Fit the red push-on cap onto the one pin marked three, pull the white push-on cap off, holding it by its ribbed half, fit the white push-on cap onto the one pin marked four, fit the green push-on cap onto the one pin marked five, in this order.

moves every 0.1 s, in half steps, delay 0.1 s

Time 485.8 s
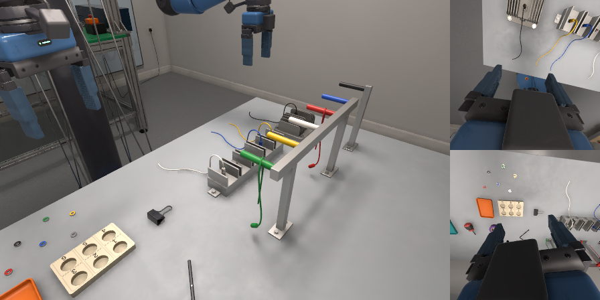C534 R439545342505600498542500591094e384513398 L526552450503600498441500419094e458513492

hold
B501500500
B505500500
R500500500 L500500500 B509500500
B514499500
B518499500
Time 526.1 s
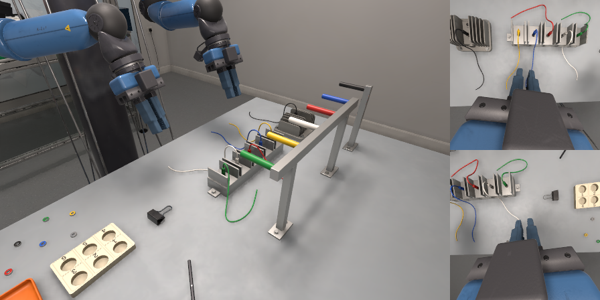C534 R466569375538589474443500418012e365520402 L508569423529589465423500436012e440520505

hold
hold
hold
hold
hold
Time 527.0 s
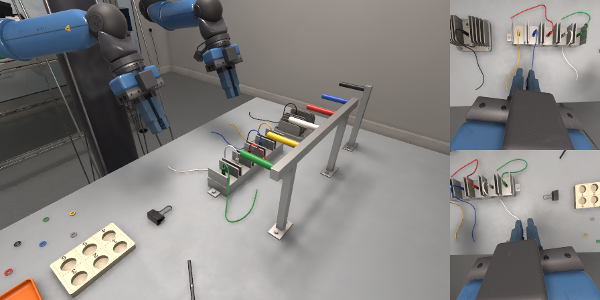C534 R466569375538589474443500418012e365521402 L508569423529589465423500436012e440520505

hold
hold
hold
hold
hold
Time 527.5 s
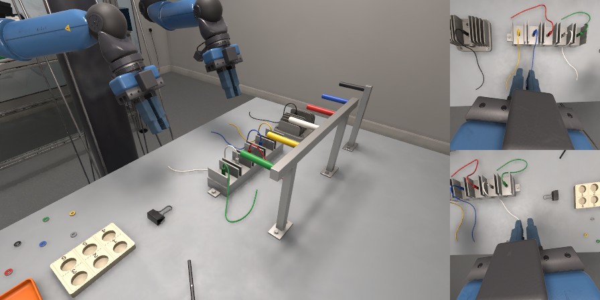C534 R466569375538589474443500418012e365521402 L508569423529589465423500436012e440520505

done
